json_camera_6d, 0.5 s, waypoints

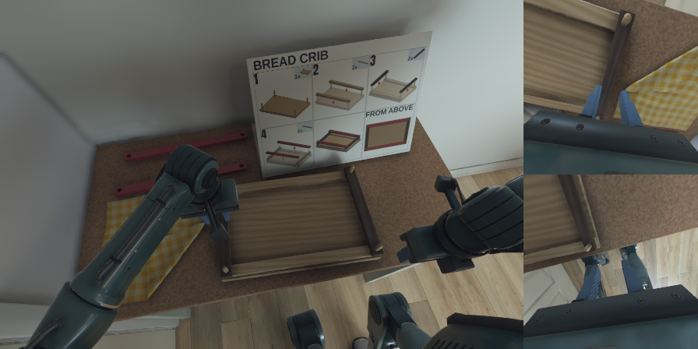R 293 153 505, 3 48 88, 99 -13 4, 38. L -99 93 583, 3 48 87, -99 16 -6, 32. Base. Camera 639, -3 -48 -88
{"right": {"position": [0.293, 0.153, 0.505], "rotation": [-0.134, -0.866, 0.482, 0.991, -0.131, 0.040], "gripper": 0.038}, "left": {"position": [-0.099, 0.093, 0.583], "rotation": [0.168, 0.860, -0.481, -0.985, 0.161, -0.057], "gripper": 0.032}, "base": [0.000, 0.000, 0.000]}

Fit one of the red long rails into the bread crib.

{"right": {"position": [0.293, 0.153, 0.505], "rotation": [-0.134, -0.865, 0.483, 0.991, -0.130, 0.041], "gripper": 0.038}, "left": {"position": [-0.123, 0.061, 0.581], "rotation": [0.505, 0.746, -0.433, -0.862, 0.455, -0.222], "gripper": 0.032}, "base": [0.000, 0.000, 0.000]}
